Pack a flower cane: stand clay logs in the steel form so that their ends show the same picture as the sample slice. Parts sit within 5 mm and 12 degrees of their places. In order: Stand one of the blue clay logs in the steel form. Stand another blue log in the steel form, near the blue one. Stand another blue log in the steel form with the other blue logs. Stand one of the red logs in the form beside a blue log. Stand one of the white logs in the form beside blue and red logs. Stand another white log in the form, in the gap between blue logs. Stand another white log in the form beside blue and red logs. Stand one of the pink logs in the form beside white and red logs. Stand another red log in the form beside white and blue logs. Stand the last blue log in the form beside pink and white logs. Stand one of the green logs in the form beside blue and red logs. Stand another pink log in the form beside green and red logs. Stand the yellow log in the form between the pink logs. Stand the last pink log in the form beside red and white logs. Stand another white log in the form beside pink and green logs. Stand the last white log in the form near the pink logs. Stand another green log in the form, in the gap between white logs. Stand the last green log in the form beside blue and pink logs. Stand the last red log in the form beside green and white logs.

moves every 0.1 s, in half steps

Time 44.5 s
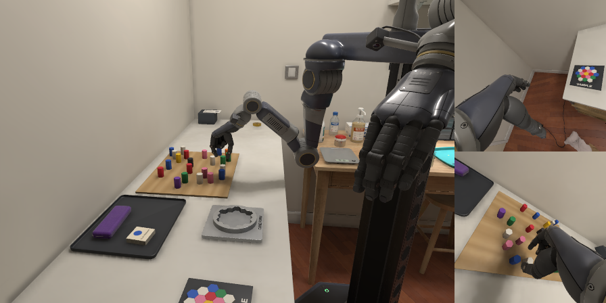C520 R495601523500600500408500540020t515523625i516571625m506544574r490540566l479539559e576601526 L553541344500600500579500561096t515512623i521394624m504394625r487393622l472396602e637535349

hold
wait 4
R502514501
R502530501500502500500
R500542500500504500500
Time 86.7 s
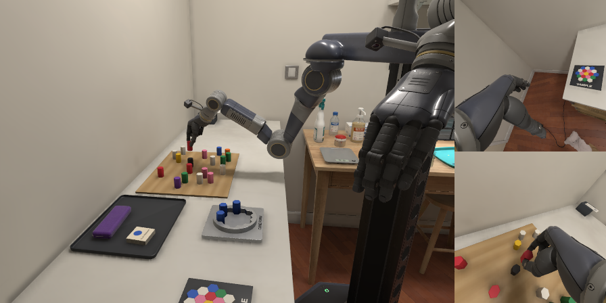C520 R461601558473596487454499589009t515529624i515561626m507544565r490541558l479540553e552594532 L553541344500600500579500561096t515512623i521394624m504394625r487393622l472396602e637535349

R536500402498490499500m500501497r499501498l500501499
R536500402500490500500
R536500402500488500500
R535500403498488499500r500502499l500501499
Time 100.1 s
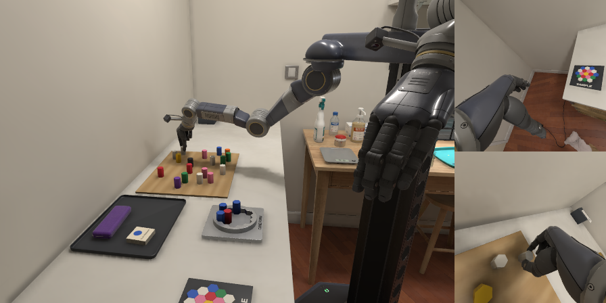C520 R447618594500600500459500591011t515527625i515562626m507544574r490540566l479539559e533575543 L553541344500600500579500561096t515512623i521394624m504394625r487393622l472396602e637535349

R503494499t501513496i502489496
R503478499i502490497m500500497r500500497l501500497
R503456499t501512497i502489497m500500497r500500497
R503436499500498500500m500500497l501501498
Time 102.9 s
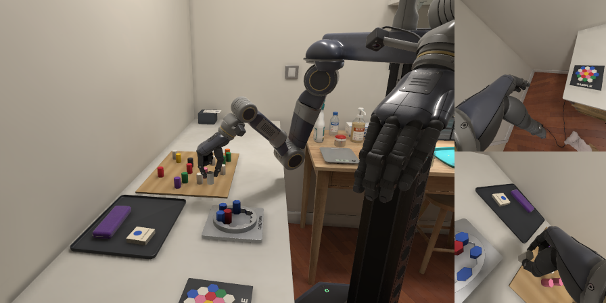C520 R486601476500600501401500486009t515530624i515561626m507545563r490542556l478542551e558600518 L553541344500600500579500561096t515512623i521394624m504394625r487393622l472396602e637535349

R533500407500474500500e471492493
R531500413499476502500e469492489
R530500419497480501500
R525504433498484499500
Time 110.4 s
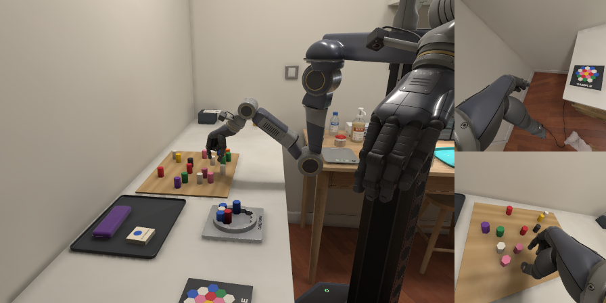C520 R488605529485597484427500569020t515523624i516571626m506543574r490540566l479539560e576603511 L553541344500600500579500561096t515512623i521394624m504394625r487393622l472396602e637535349

R497500589496536507500e488498521
R494500592496536507500e486498522
R495500595497534505500
R495502590497530505500
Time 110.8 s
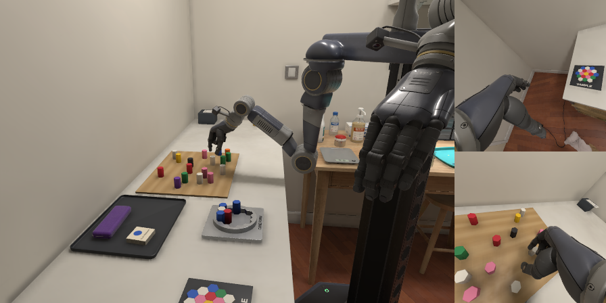C520 R486605549476596486448500585020t515523624i516571626m506543574r490540566l479539560e573603516 L553541344500600500579500561096t515512623i521394624m504394625r487393622l472396602e637535349

R495506576498526503500
R496514553501518503500
R500522529501508503500
R502520511
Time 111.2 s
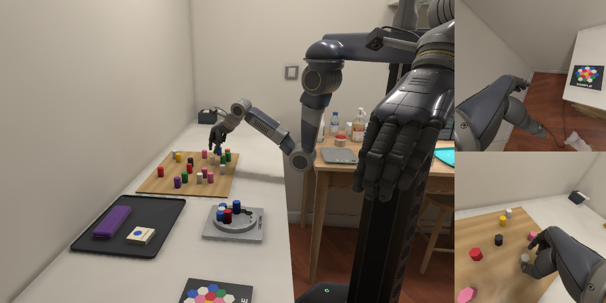C520 R485609559473595487457500590020t515523624i516571626m506543574r490540566l479539560e571602518 L553541344500600500579500561096t515512623i521394624m504394625r487393622l472396602e637535349

hold
hold
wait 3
R503500499
hold
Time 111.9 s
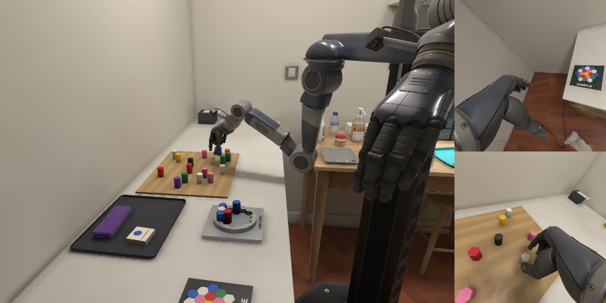C520 R485609559473596487457500590020t515523624i516571626m506543574r490540566l479539560e572603517 L553541344500600500579500561096t515512623i521394624m504394625r487393622l472396602e637535349

hold
R502500501
R499510504
R497522508
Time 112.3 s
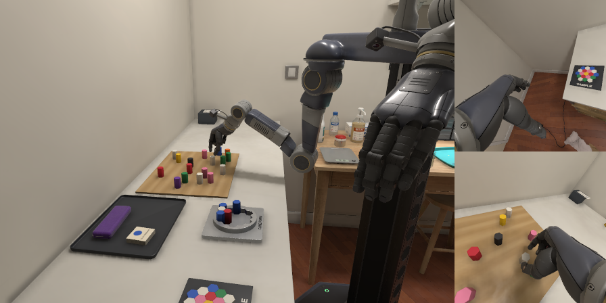C520 R485611559473595488457500590020t515523624i516571626m506543574r490540566l479539560e572603517 L553541344500600500579500561096t515512623i521394624m504394625r487393622l472396602e637535349

R498530506
R501530503
R502526501
R503520499
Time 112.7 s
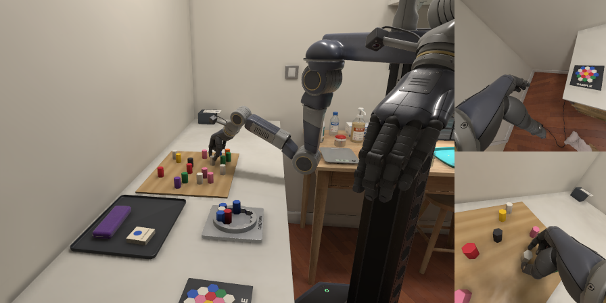C520 R484617560473596487457500590020t515523624i516571626m506543574r490540566l479539560e574603515 L553541344500600500579500561096t515512623i521394624m504394625r487393622l472396602e637535349

R503510499
R502502501
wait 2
Rt500505500i500493499
hold
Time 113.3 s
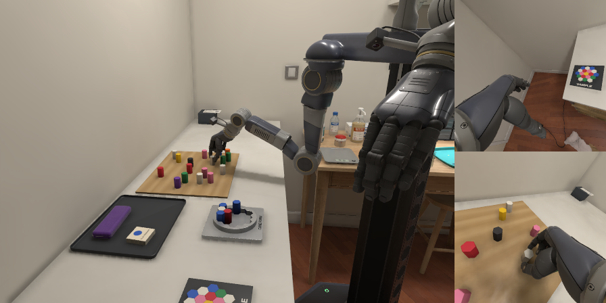C520 R485618560473596487457500590018t515524624i516569626m506543574r490540566l479539560e575603514 L553541344500600500579500561096t515512623i521394624m504394625r487393622l472396602e637535349

hold
Rt500504500i500496500
Rt500504500i500497500
Ri500496500
Rt500502499i500498499
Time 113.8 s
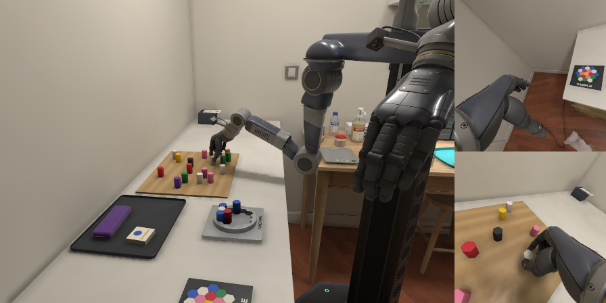C520 R484618560473595487457500590010t515529625i516563626m506543574r490540566l479539560e575603514 L553541344500600500579500561096t515512623i521394624m504394625r487393622l472396602e637535349

Rt500506498i500493498m500500498r500500498l500500498
Rt500511497i501490497m500500497r500500497l501500497
Rm500500497
R502490501t501511497i502490497m500500497r500500497l501501497
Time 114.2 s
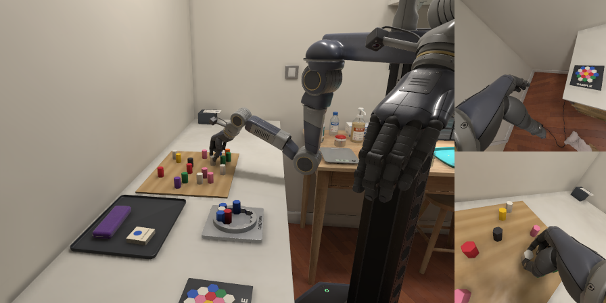C520 R485618560473596487457500590008t515530624i515562625m506544571r490540563l479539557e575603514 L553541344500600500579500561096t515512623i521394624m504394625r487393622l472396602e637535349

R502472501m500500497r500500497
R503452499m500500497l500500498
R503436499500498500500i501489497m500500497r500500497l500500498
R505436482500496500500
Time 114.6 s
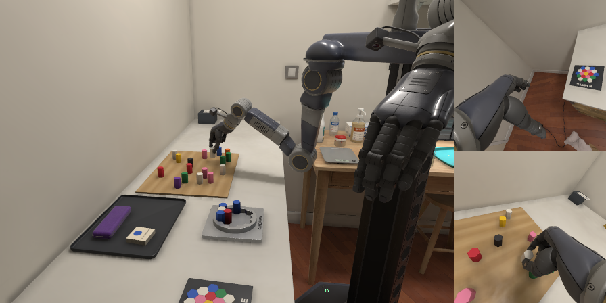C520 R485606559473595488457499590008t515530624i516562625m506544568r490540560l479540554e571602518 L553541344500600500579500561096t515512623i521394624m504394625r487393622l472396602e637535349

R510450449500494500500m500500497r500501497l500501498
R514470421500490500500
R517488408500488500500m500500497r500501498l500501498
R519496402500488500500
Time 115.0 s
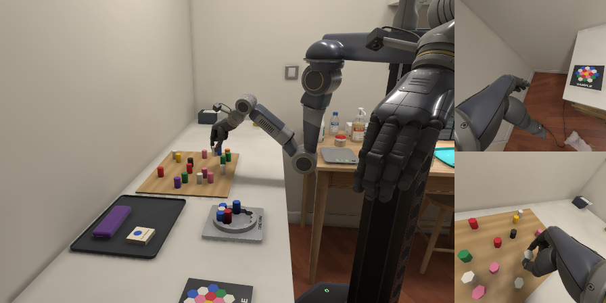C520 R488601541474595486450499587008t515530624i515562625m507544565r490541557l478541552e573603515 L553541344500600500579500561096t515512623i521394624m504394625r487393622l472396602e637535349

R517500401498488499500
R516500403498486499500m500501499r499501499l500501499
R518500404500486500500
R519500402500486500500
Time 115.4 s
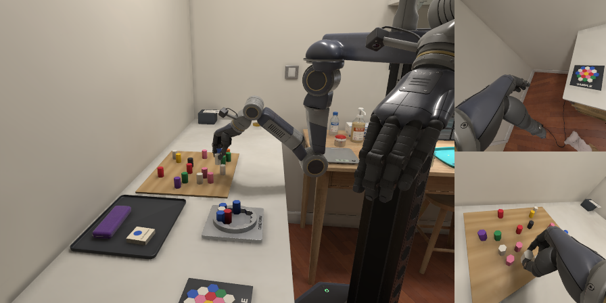C520 R491601519475596484442499581009t515530624i515562625m507545563r490542556l478542551e579604509 L553541344500600500579500561096t515512623i521394624m504394625r487393622l472396602e637535349

R519500402498486499500
R516500403498484499500
R516500403500484500500
R516500403500486500500
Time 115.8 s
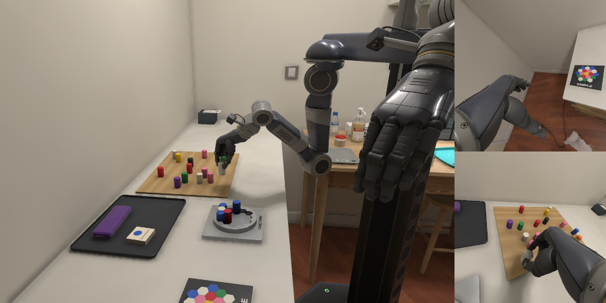C520 R495601497478596481433499574009t515530624i515562625m507545563r490542556l478542551e581604509 L553541344500600500579500561096t515512623i521394624m504394625r487393622l472396602e637535349

R518500404498486499500
R518498404498486499500e454498520
R516500403498488499500e436494520
R516500407498488499500e427490512
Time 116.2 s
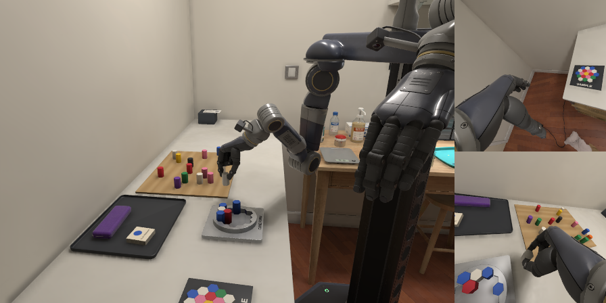C520 R499601475480596479426499567009t515530624i515562625m507545563r490542556l478542551e571603512 L553541344500600500579500561096t515512623i521394624m504394625r487393622l472396602e637535349

R516500410498488499500e425488501
R515502423500492500500
R512504438500494500500
R510510456498494499500
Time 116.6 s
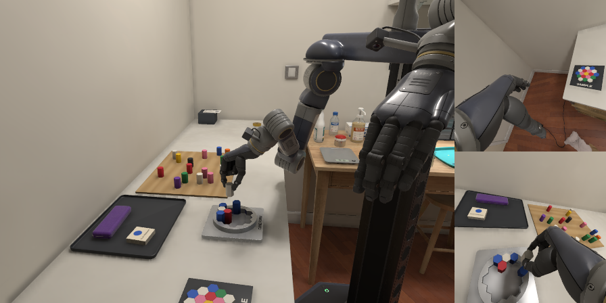C520 R502602459481596478422499563009t515530624i515562625m507545563r490542556l478542551e558601511 L553541344500600500579500561096t515512623i521394624m504394625r487393622l472396602e637535349

R504516479
R502516494
hold
hold
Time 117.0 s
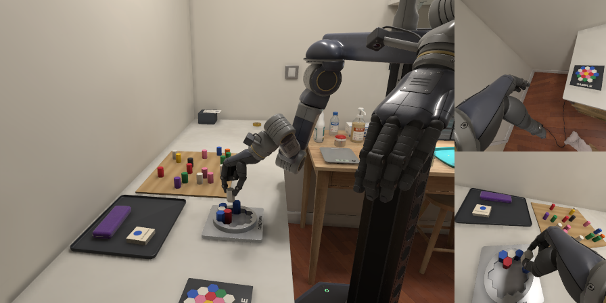C520 R502605457481596477422500562009t515530624i515562625m507545563r490542556l478542551e559601510 L553541344500600500579500561096t515512623i521394624m504394625r487393622l472396602e637535349

hold
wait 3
R501498506
hold
R501500503
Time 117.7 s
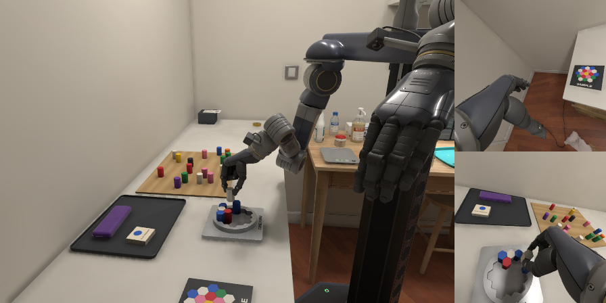C520 R502605457482596477422500562009t515530624i515562625m507545563r490542556l478542551e559601510 L553541344500600500579500561096t515512623i521394624m504394625r487393622l472396602e637535349

hold
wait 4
R502502501501502503500
R499506502501504506500
R499508502502504504500
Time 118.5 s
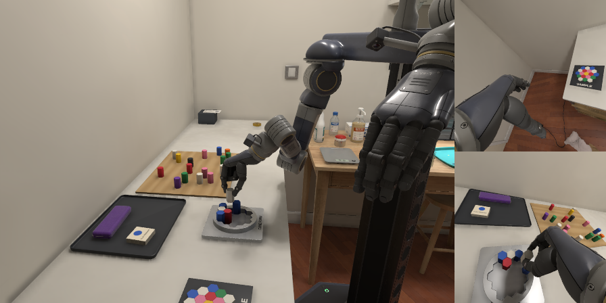C520 R502605457479595478423498563009t515530624i515562625m507545563r490542556l478542551e560601510 L553541344500600500579500561096t515512623i521394624m504394625r487393622l472396602e637535349

R501510503501502503500
R502510501
R501510503
R501510503
